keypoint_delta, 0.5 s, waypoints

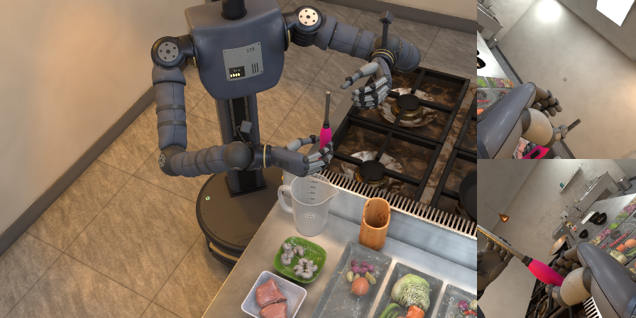R 134 924 874, 87 0 50, 50 -4 -87, 20, tips 15 27 124, 21 63 126, 4 62 125, -13 62 122, -28 59 109. L 196 783 909, -88 2 -48, -47 11 87, 24, tips 15 -27 124, 21 -67 125, 4 -66 125, -12 -67 122, -28 -69 109. Camera 1271, -7 74 67, 100 9 0

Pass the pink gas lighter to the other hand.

R502500500506497489492498515t500527490i499483494m500495498r500496499l500500500 L495500497497499504501498497t500501500i500500500m500500500r500500500l500500500
